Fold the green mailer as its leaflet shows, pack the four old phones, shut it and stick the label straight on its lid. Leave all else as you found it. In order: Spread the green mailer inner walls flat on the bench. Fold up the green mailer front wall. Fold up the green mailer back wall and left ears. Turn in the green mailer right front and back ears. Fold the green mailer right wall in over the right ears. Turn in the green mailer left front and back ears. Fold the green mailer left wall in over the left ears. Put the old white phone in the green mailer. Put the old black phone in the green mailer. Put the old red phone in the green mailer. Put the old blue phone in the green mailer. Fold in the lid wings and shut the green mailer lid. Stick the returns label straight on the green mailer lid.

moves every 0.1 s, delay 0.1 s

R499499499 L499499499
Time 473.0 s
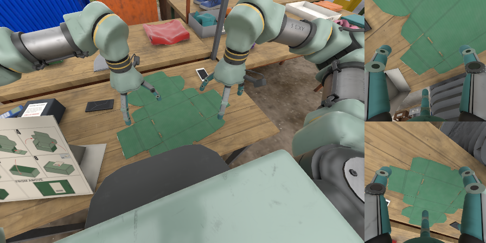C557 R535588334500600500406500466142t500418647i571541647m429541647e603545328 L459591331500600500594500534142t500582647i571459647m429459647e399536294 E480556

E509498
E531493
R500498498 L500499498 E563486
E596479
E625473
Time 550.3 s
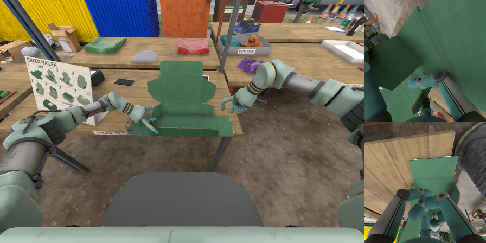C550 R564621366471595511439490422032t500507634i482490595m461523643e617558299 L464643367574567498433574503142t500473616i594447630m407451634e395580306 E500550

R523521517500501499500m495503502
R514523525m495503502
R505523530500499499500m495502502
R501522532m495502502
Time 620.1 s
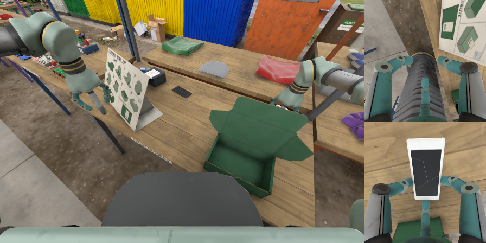C550 R619622362500600499527499404060t500464646i537521646m470519645e624549292 L420586344500600499534501594059t500538647i532481647m467481646e377520288 E500550

L500443498
L500454499
Rt501524491i470476486m517490494 L499472499
R499498499
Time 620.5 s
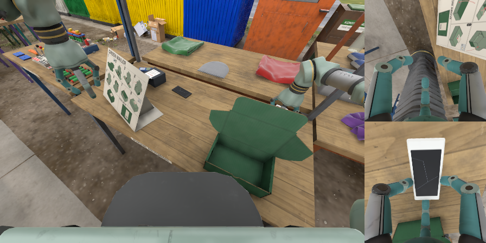C550 R619622362500600499527500404060t500464646i537521646m470518645e623549292 L420566344500600500535500594059t500538647i532481647m467481646e380511285 E500550

hold
hold
hold
Rt501524491i470475486m516490495 L500499498
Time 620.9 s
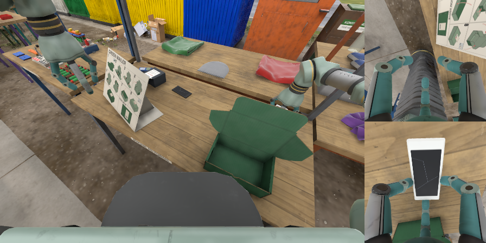C550 R619622362500600499527499404060t500464646i537521646m470518645e623549292 L420564344500600499535501594059t500538647i532481647m467481646e381510285 E500550

hold
B500502496
B499506489
L499499499 B499512480
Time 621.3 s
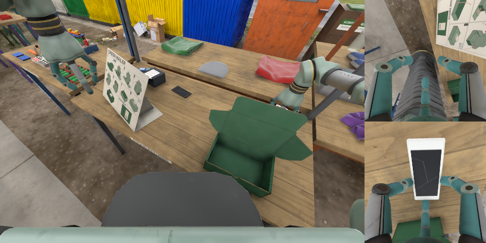C550 R619622362500600499527499404060t500464646i537521646m470518645e623549293 L420564344500600499535501594059t500538647i532481647m467481646e381510285 E500550

B498517472
B498521464
B497525456
Rt501524492i471475486m515491495 B497529449
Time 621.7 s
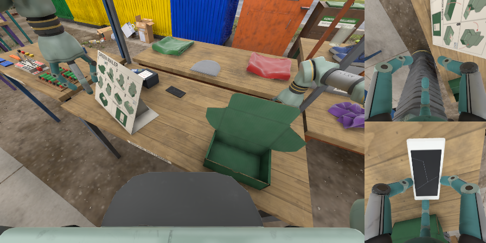C550 R619622362500600499527499404060t500464646i537521646m470518645e623549295 L420564344500600499535501594059t500538647i532481647m467481646e381510283 E500550

B497533443
B497537437
Rt501525491i471474485 B497540431
R498497499500500499500 B497543426
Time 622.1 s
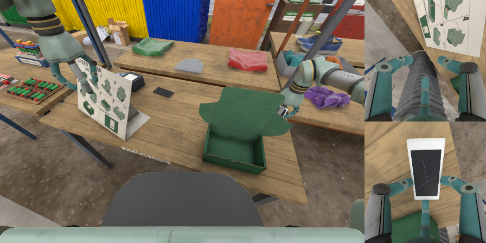C550 R619622362500600499527500404060t500464646i537521646m470518645e623549296 L420564344500600499535501594059t500538647i532481647m467481646e381510282 E500550

B497545422
R499498499t501524491i472474486 B497547419
B497549416
B497550414
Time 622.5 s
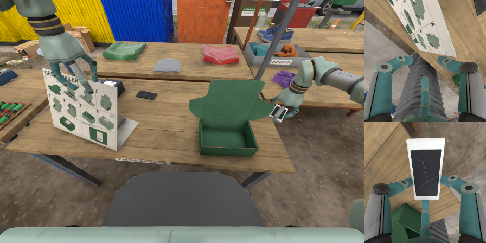C550 R619622362500600499527499404061t500463646i538521646m470518645e623549297 L420564344500600499535501594059t500538647i532481647m467481646e382510282 E500550

B498550413
B498550413
B497550414
B497549415
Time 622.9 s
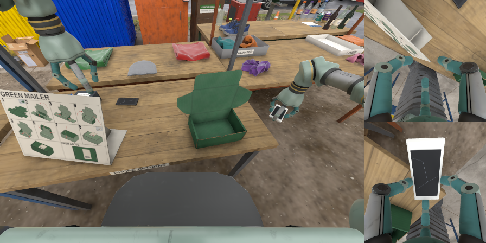C550 R619622362500600499527499404061t500463646i538520646m470518645e624549297 L420564344500600499535501594059t500538647i532481647m467481646e382510282 E500550

B497547418
B497546421
B497544425
B497541429
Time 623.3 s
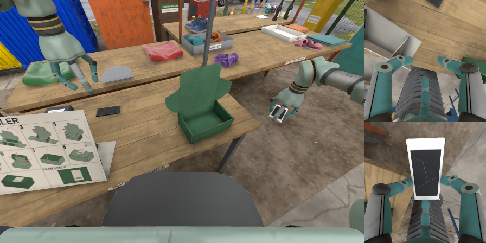C550 R619622362500600499527499404061t500463646i538520646m470518645e624549297 L420564344500600499535501594059t500538647i532481647m467481646e382510283 E500550

B497537435
Rt501524492i472473486m514492496 B497534441
B498531447
B498526454
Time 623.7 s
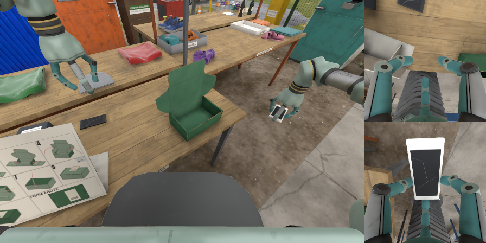C550 R619622362500600499527499404061t500463646i538520646m470519645e624549295 L420564344500600499535501594059t500538647i532481647m467481646e382509283 E500550

B498522462
B498517470
B498513477
B499508486
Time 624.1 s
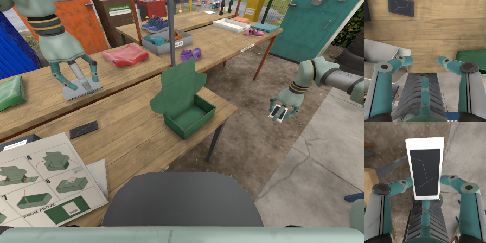C550 R619621362501600499527499404061t500463646i538520646m470519645e624549294 L420564344500600499535501594059t500538647i532481647m467481646e382509284 E500550

B500504494
hold
hold
hold
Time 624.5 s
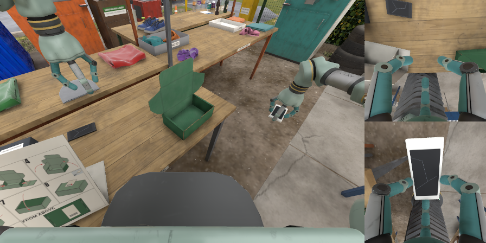C550 R619622362500600499527499404061t500463646i538520646m470519645e623549293 L420564344500600499535501594059t500538647i532481647m467481646e381509285 E500550

hold
hold
Rt501525491m512491496
hold
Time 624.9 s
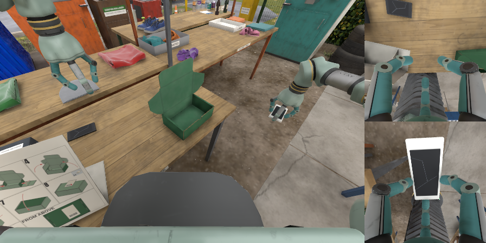C550 R619622362500600499527499404061t500463646i538520646m470518645e623549293 L420564344500600499535501594059t500538647i532481647m467481646e381509285 E500550

hold
R475497500
R451495502
R431491503
R429489502
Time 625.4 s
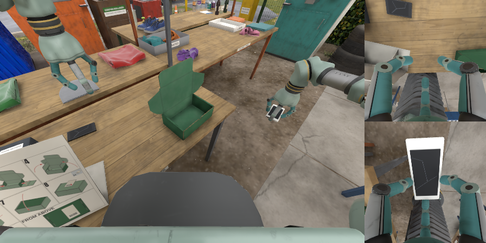C550 R612621362500600499527499404061t500463646i538520646m470518645e622549294 L420564344500600499535501594059t500538647i532481647m467481646e381510285 E500550

R428487501
R430487501
R430486501
R430487501500501501500
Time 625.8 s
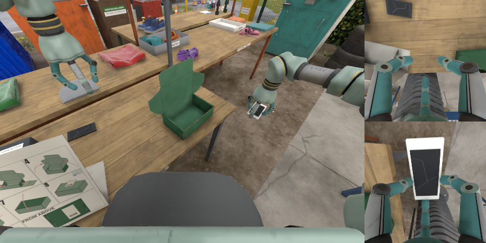C550 R587618364501600499527499404061t500463646i538520646m470518645e616546300 L420564344500600499535501594059t500538647i532481647m467481646e381509285 E500550

R430488501
R430489502
R430491502
R430492502501500500500
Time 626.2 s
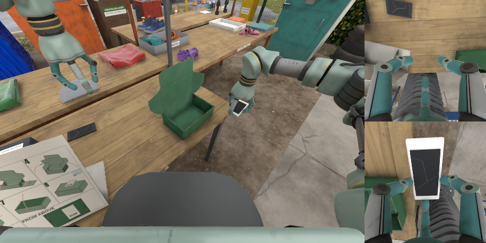C550 R559614365500600499526499404061t500463646i538520646m470518645e601544312 L420564344500600499535501594059t500538647i532481647m467481646e381509285 E500550

R430493503
R430495503
R430497504
R430499503
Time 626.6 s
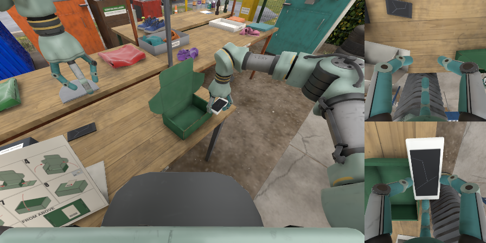C550 R537612366500600500526500403061t500463646i538520646m470518645e588544318 L420564344500600499535501594059t500538647i532481647m467481646e381509285 E500550

R431502504501501501500
R436504504
R456504503
hold
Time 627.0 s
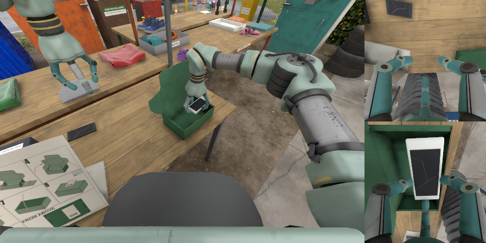C550 R512613368500600500526500403061t500463646i538520646m470518645e567546324 L420564344500600499535501594059t500538647i532481647m467481646e382509285 E500550

R497499499
R502498498500500500500
hold
hold
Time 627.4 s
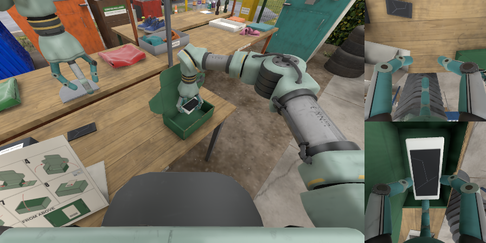C550 R507614369500600500525500403061t500463646i538520646m470518645e562546324 L421564343500600499535501594059t500538647i532481647m467481646e382509285 E500550

R501514499
R501530499
R502543498
R501543499
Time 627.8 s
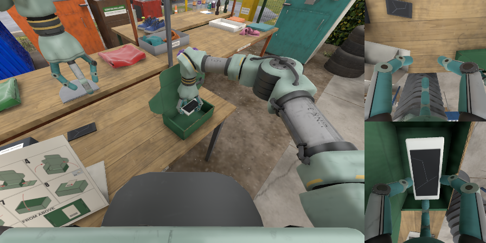C550 R507618369500600500525500403061t500463646i538520646m470518645e562549325 L420564344500600499535501594059t500538647i532481647m467481646e382509285 E500550

R501540499
R501536499
R501527498
R501518498
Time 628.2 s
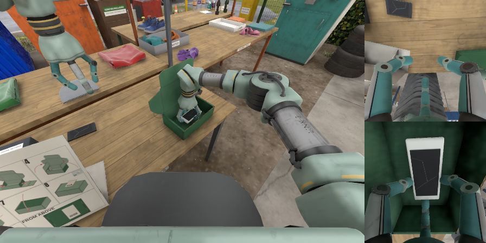C550 R507633369500600500525500403061t500463646i538520646m470518645e560559324 L421564344500600499535501594059t500538647i532481647m467481646e382509285 E500550

R501508499t501525491m511490496
hold
hold
R501498498
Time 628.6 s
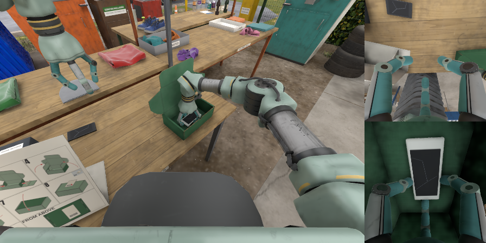C550 R507639369500600500525500403061t500463646i538520646m470518645e559563324 L421564344500600499535501594059t500538647i532481647m467481646e382509285 E500550

hold
Rt501519494i476483491m509493497 L499501499500497500500t500504500i504498500m496498500
Rt500507498i492493498m503498499 L486516502500484500500t500513500i511494500m489493500
Rt500499500i501500500m499500500 L472533506500468500500t500519500i516491500m484490500
R501497499t500498500i503500500m499501500 L461547509500458500500
R500493499t500497500i503500500m498502500 L458552510500455500500t500507500
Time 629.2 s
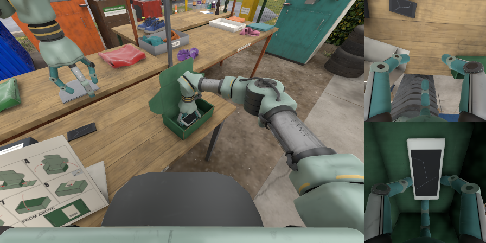C550 R507639369500600500525500403063t500462646i538521646m468518646e559562324 L416569345500600499518501598082t500550647i542476647m458476647e379513285 E500550

R500474499t500497500i503501500m497502500 L458552509501455501500
R502453498t500488500i509506500m488507501 L458552509501456501500m499500500
R505437498t500487500m487508501 L458551509501458501500
R510435495t500490500i504504500m489506500 L458550509500460501500
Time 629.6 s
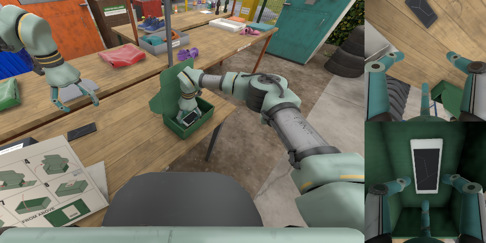C550 R507631369500600500525500403074t500456646i543523646m464521646e561558324 L401588349500600499464501593097t500557647i549472647m451471646e373525284 E500550

R528447489500499500500 L457550509500463501500
R548463482 L457550510501466501500
R564476477499498500500 L458551509501471500500
R569481474 L463548509501476501500
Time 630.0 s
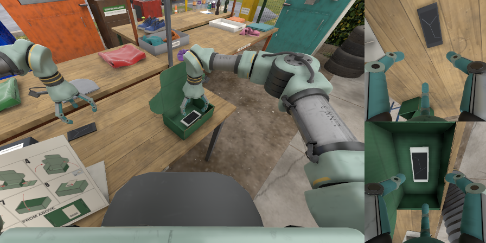C550 R515612366500600501526501403093t500446646i548527646m453527646e572544323 L385607353500600499425501566097t500557647i549472647m451472647e371536285 E500550

R570482474499498500500 L474533505501485501500
R568481474500498500500 L488515502
R568480474499498500500
R567478474499497500500
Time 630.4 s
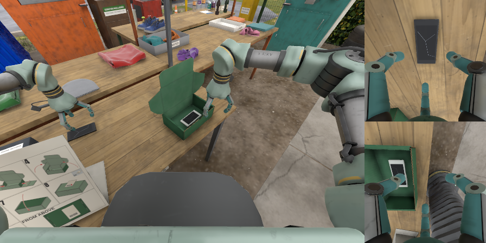C550 R542605356500600501529501404093t500446646i548527646m453527646e601538311 L374621355500600500412500548097t500557647i549472647m451472647e371544286 E500550

R567477475499497500500 L501498498500500500500
R567477476
R567478475499498499500
R564481476499498499500
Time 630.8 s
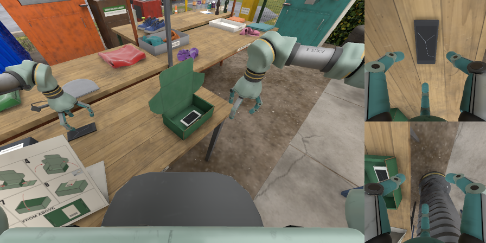C550 R563598349500600500531500405093t500446646i548527646m453527646e615534300 L374621355500600500412500548097t500557647i549472647m451472647e370544287 E500550

R544487483
R522494491500499500500
hold
hold
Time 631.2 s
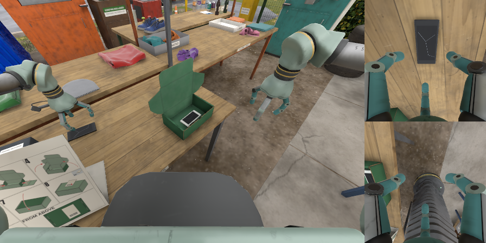C550 R580593342500600500533500406093t500446646i548527646m453527646e625533288 L374620356500600500412500548097t500557647i549472647m451472647e370544287 E500550

hold
hold
hold
R502499498 L502497499
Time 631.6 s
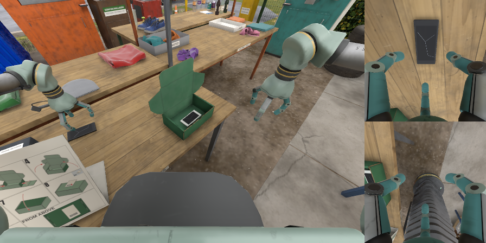C550 R580593342500600500533500406093t500446646i548527646m453527646e625533288 L374621355500600500412500548097t500557647i549472647m451472647e371544287 E500550

R502499499 L502497499
R502499499
hold
hold
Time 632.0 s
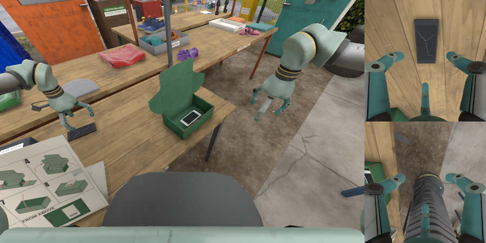C550 R580593342500600500534500406093t500446646i548527646m453527646e625533288 L375620356500600500412500548097t500557647i549472647m451472647e370544287 E500550

L500519499
L500539500
L500550500e507525513
L500544500e509521513
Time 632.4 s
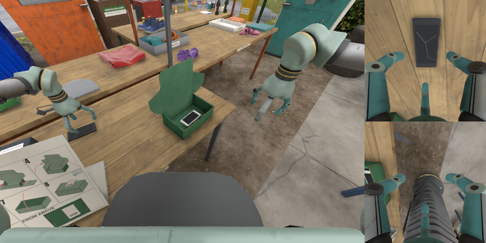C550 R580593342500600500533500406093t500446646i548527646m453527646e625533288 L374629356500600500412500548097t500557647i549472647m451472647e371547288 E500550

L500531499
L501520498
L501510498
hold
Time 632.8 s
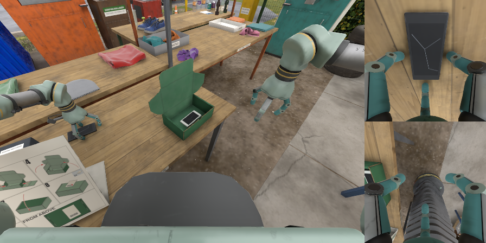C550 R580594342500600500533500406093t500446646i548527646m453527646e625533288 L375640356500600500412500548097t500557647i549472646m452472646e373554291 E500550

hold
hold
Li501499501m499499501
Lt500496500i496502501m504502501
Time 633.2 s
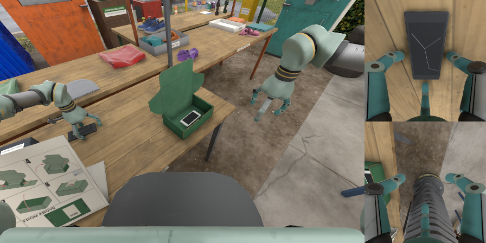C550 R580594342500600500533500406093t500446646i548527646m453527646e625533288 L374640356500600500412500548097t500557647i549472646m452472646e373554291 E500550

Lt500488500i489506500m511506500
hold
Lt500491500i489505500m511506500
Lt500489500i489506500m510506500
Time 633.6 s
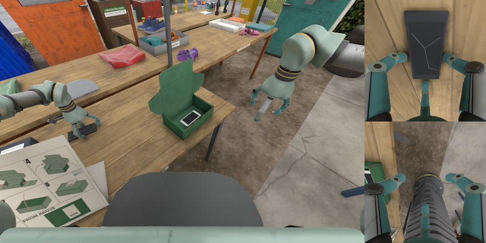C550 R580594342500600500533500406093t500446646i548527646m453527646e625533288 L374640357500600500412500548079t500547647i542476646m459476646e373554291 E500550

Lt500497500i495503500m505503500
Lt500489498i483510497m516509497
L499503498500500500500t500479494i471517491m526515491
Lt500475492i468519488m529516489
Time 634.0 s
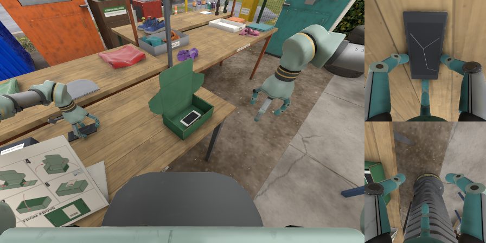C550 R580594342500600500533500406093t500446646i548527646m453527646e625533288 L374640357500600500412500548071t500544647i539477646m464479646e373554291 E500550

Lm527515490
Lt500477493i469520489
Lt500478494i470520490
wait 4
Li471521489
hold
hold
L499499498
L499495498
L499491498i470522489m526514491
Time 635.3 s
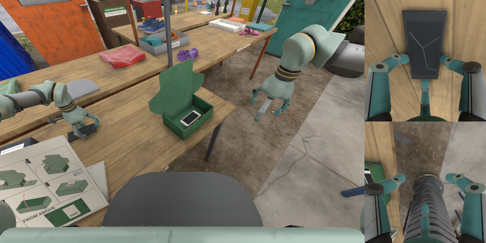C550 R580594342500600500533500406093t500446646i548527646m453527646e625533288 L374640356500600500412500548069t500542646i539477646m466480646e373554291 E500550

L500485499
L501475498
L506466498
L524466493500499500500t500477493i474521488m518513492
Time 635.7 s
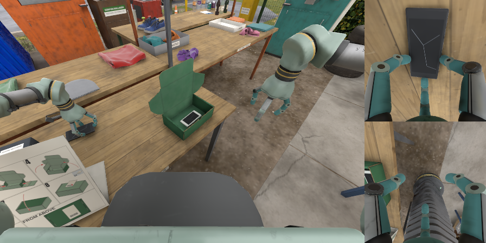C550 R580594342500600500533500406093t500446646i548527646m453527646e625533288 L375637356500600500412500548063t500542646i536479646m471481645e372552289 E500550

L547472488500498500500i474522488m512512494
L564481482500497500500i475523488m509512496
L571488479500497500500t500509504i510490506m486493506
L573491478500497500500i518483510
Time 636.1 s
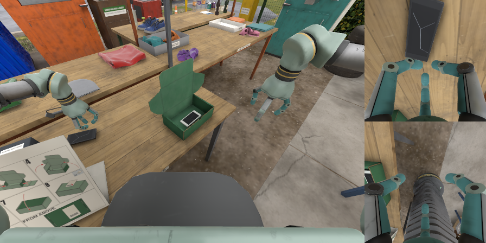C550 R580594342500600500533500406093t500446646i548527646m453527646e625533288 L387627353500600500411500546019t500521640i514498637m485492639e370546287 E500550

L561493481
L537495489
Lm498499500
L502499498
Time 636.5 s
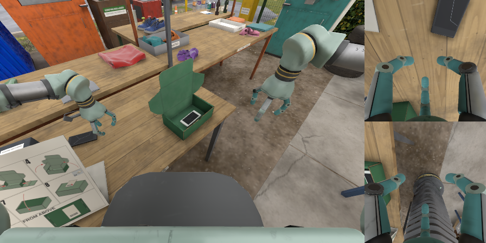C550 R580594342500600500533500406093t500446646i548527646m453527646e625533288 L409624346500600501410499544056t500537647i531482646m469482647e372544289 E500550

hold
hold
L483496497500509500500t500506500i505497500m495497500
L465493496500517500500t500514500i512493500m488493500
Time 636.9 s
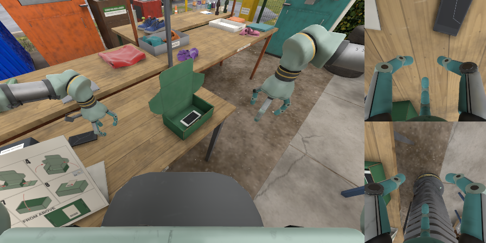C550 R580594342500600500533500406093t500446646i548527646m453527646e625533288 L409624346500600500410500544058t500537647i532481646m468481647e372544289 E500550

L450489495500518500500t500519500i517491500m483491500
L446489494500513500500i513493500m487493500
L445492494500508500500
L448496495500505500500
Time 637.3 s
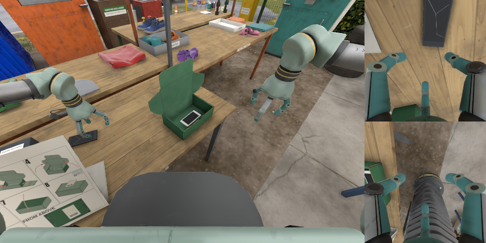C550 R580594342500600500533500406093t500446646i548527646m453527646e625533288 L393621345500600500421500561095t500556647i548473647m452473647e366544280 E500550

L465498496
L483498498
hold
hold
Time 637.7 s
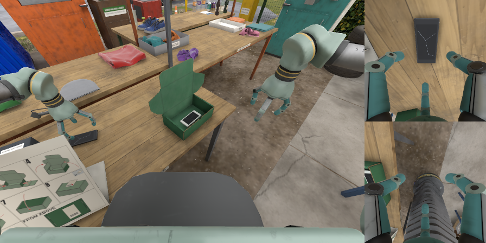C550 R580594342500600500533500406093t500446646i548527646m453527646e625533288 L381621344501600500423501563098t500557647i549472647m451472647e365544277 E500550

hold
hold
hold
L501499499
hold
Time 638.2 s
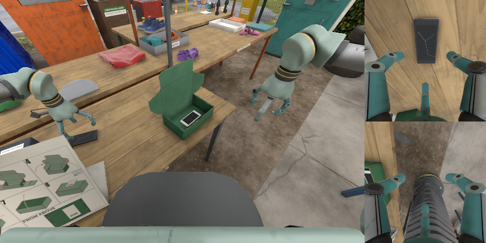C550 R580594342500600500533500406093t500446646i548527646m453527646e625533288 L381621344500600500423500563098t500557647i549472647m451472647e365544277 E500550

hold
L500520500
L500539501500500501500
L500550500
L500543500
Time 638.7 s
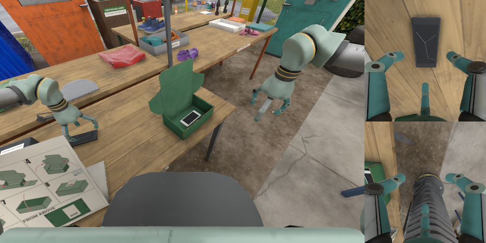C550 R580594342500600500533500406093t500446646i548527646m453527646e625533288 L381630345500600500423500563098t500557647i549472647m451472647e365547279 E500550

L501531499e506513512
L501519499
L501509499
hold
